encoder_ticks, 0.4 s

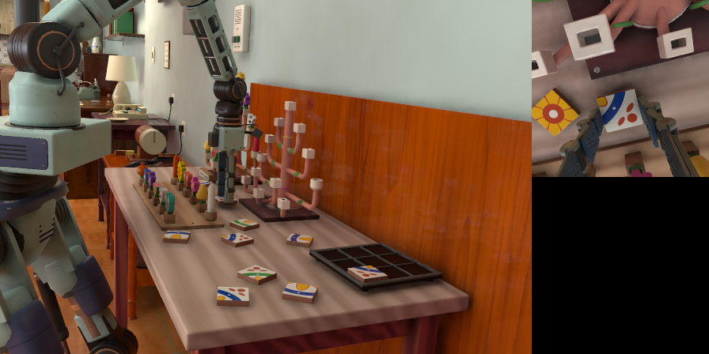R joints -51 47 1 103 -1 30 24, 333 385 38, 0 0 -100, 49 -87 0, 51. Torso joints 391. Camera 569 -1005 379, -9 98 -20, 99 10 6
1463,2585,2055,3221,2034,2387,2319,51,391

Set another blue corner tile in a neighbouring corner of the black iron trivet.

1510,2485,2034,3278,2059,2430,2338,45,391
